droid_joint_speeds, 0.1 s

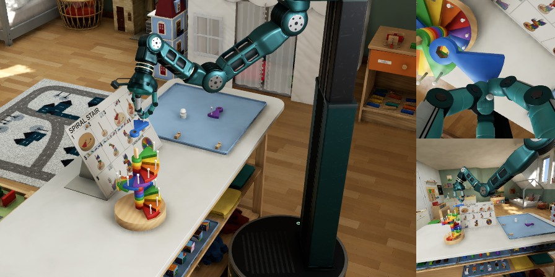R joints -18 52 82 30 -103 142, 591 218 343, 4 -2 -100, -33 -94 0, 0, tips 0 -3 151, 9 5 152, -6 4 152. Torso joints 704. Base. Camera 441 1986 1327, -3 -85 -52, -100 4 1

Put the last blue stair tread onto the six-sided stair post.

[-0.03, 0.06, -0.13, -0.06, 0.02, 0.04, 1.00, 0.000, 0.000, 0.000, 0.000, 0.000, 0.000, 0.000, 0.000, 0.000, 0.000, 0.000, 0.000, 0.00]
